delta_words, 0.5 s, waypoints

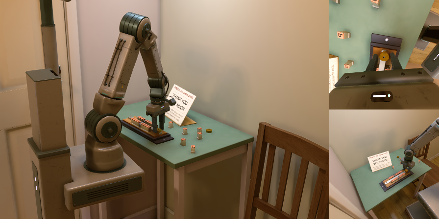R -30 795 1940, 1 100 -1, -62 0 -78, 37. Base. Camera 843, 0 34 94, 100 0 0

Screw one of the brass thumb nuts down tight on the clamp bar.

R right 1 down 1 ccw 61 B500500500
